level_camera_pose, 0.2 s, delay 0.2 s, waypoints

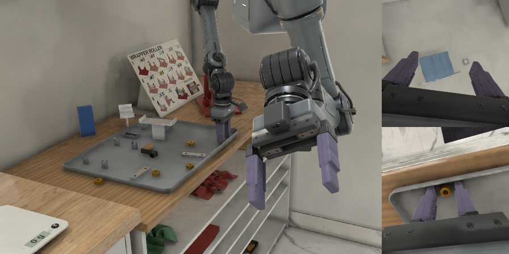R 95 628 1541, 0 100 0, -51 0 -86, 35. L 120 291 524, -11 54 -84, 81 -44 -39, 94. Base. Camera 1499, -1 35 94, 100 4 0
R524657635500600500449500414035 L530573381489554416581456461094 B500500500

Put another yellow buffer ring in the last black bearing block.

R524657635500600499450499413000
